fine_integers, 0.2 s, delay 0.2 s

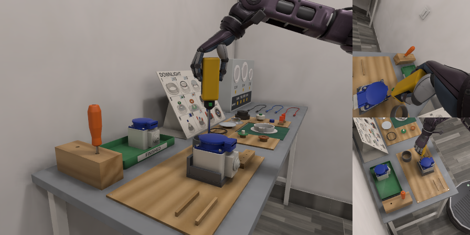R 351 -441 255, 0 -3 -100, 95 30 -1, 37, tips 12 15 104, 17 64 105, 3 64 105, -10 64 102, -23 60 92. Base. Camera 268 138 283, 28 -93 -23, -96 -29 0
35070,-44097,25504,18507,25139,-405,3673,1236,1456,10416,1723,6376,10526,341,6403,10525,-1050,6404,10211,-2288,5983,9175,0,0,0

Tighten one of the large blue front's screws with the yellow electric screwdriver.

35034,-44176,25035,18550,25182,-446,2232,1395,3557,9917,1771,5232,10313,361,5759,10397,-1048,6116,10243,-2280,5970,9174,-7,-2,0
